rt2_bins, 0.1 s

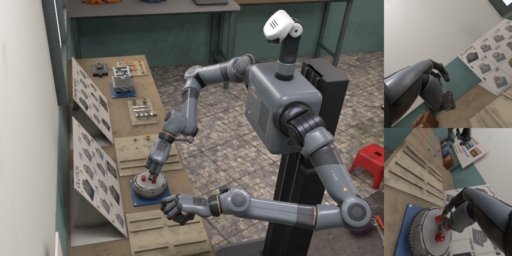R 517 -23 98, 34 0 -94, 47 87 17, 0, tips 16 35 123, 24 56 125, 6 45 64, -14 43 56. L 529 306 198, 64 -12 -75, -74 14 -66, 13, tips 17 -26 108, 26 -67 110, 6 -44 75, -13 -40 67. Base. Camera 731 1221 1154, -23 -80 -55, -97 25 4

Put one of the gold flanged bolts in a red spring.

0 128 128 128 128 128 119 255 128 128 128 128 128 128 128 128 128 128 128 128 128 128 128 128 128 128 220 128 128 128 128 128 128 128 128 128 128 128 128 128 128 128
